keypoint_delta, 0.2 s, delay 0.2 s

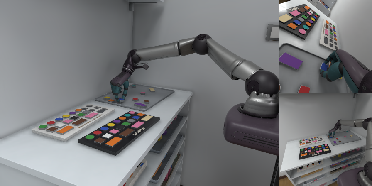R -81 335 1084, 0 100 0, -65 0 -76, 12, tips 15 28 124, 15 66 125, 7 43 67, -10 40 60, -21 39 54. Base. Camera 362, 1 27 96, 100 -5 0

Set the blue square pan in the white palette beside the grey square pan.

R480470474495500488504500512t500510497i501490498m500500496r500501497l500501498 B500500500
